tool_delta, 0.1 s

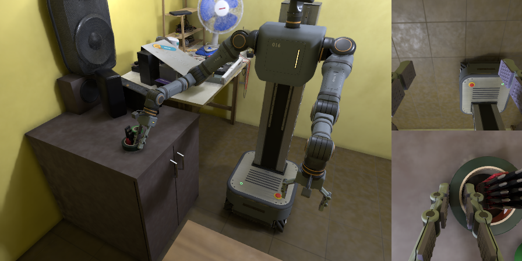R -270 724 972, -35 82 -45, -79 0 62, 19. L 352 686 588, 0 100 0, -89 0 46, 106. Camera 1446, 0 56 83, 100 1 0

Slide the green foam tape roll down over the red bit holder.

R496500504501500499495 L500500500500500500500
